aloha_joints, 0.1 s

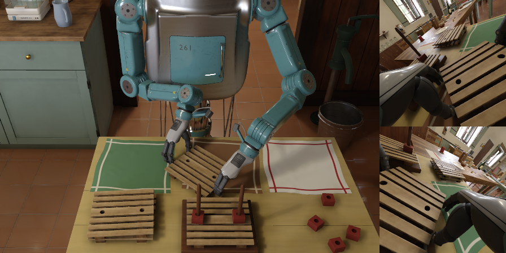R joints 8 5 -52 109 -33 -100 94, 363 -61 818, 14 14 -98, 69 -72 0, 69, tips 12 5 124, 20 89 125, 4 89 125. L joints 39 27 -50 84 53 -52 2, 499 91 819, -13 -16 -98, -79 61 0, 69, tips 13 -5 124, 20 -89 125, 4 -89 125. Torso joints 353. Base. Camera 1398 -28 1779, -78 0 -62, 0 100 0
[0.681, 0.480, -0.879, 1.471, 0.930, -0.904, 0.027, 0.72, 0.013, -0.005, 0.124, 0.020, -0.089, 0.125, 0.004, -0.089, 0.125, 0.143, 0.081, -0.905, 1.904, -0.584, -1.747, 1.642, 0.72, 0.012, 0.005, 0.124, 0.020, 0.089, 0.125, 0.004, 0.089, 0.125, 0.353, 0.000, 0.000, 0.000]

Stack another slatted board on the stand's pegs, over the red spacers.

[0.677, 0.475, -0.883, 1.478, 0.926, -0.906, 0.034, 0.73, 0.018, -0.004, 0.124, 0.023, -0.088, 0.125, 0.004, -0.089, 0.125, 0.150, 0.073, -0.904, 1.891, -0.582, -1.738, 1.645, 0.72, 0.020, 0.005, 0.125, 0.023, 0.088, 0.126, 0.004, 0.089, 0.125, 0.353, 0.000, 0.000, 0.000]
